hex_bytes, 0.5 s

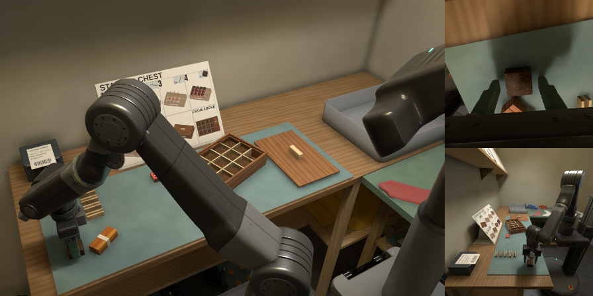R -379 862 698, 0 100 0, -39 0 92, 58. Base. Camera 1741, 1 60 80, 100 -2 0

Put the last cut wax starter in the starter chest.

7FD7FA7FF8047FB801B5A800800800
